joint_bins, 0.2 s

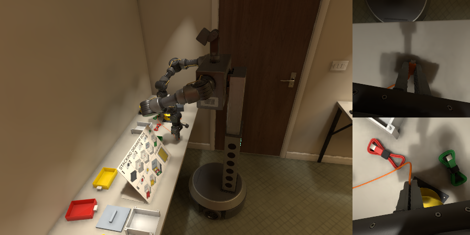R joints 83 11 -117 85 -54 -8 116, 534 -78 78, 10 11 -99, 75 -67 0, 2. L joints 72 13 -124 117 -63 -32 1, 310 132 19, 0 0 -100, 17 99 0, 13. Torso joints 847. Base. Camera -186 1339 1068, 32 -78 -54, -94 -33 -8

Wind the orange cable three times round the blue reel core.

128 128 128 128 128 128 128 1 127 128 128 126 129 128 126 0 128 128 128 128
